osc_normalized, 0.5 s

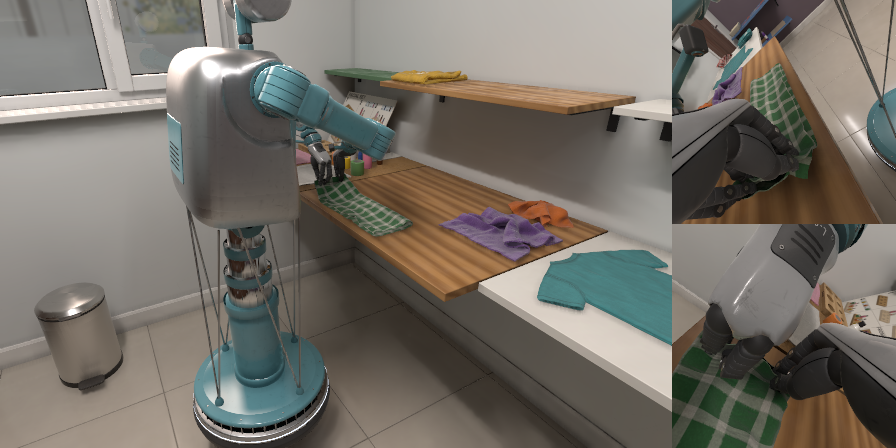R 432 168 842, 0 0 -100, 17 98 0, 0, tips 16 43 124, 22 52 126, 4 45 124. L 350 165 842, 0 0 -100, -18 98 0, 0, tips 14 -38 125, 21 -48 125, 3 -48 126. Base. Camera -309 -1121 1328, 44 80 -41, 87 -49 -2

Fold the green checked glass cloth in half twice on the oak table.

[-0.001, -0.199, 0.172, 0.000, 0.000, 0.000, 1.00, 0.000, 0.000, 0.000, 0.000, 0.000, 0.000, 0.000, 0.000, 0.000, 0.001, -0.201, 0.172, 0.000, 0.000, 0.000, 1.00, 0.000, 0.000, 0.000, 0.000, 0.000, 0.000, 0.000, 0.000, 0.000, 0.000, 0.000, 0.000]
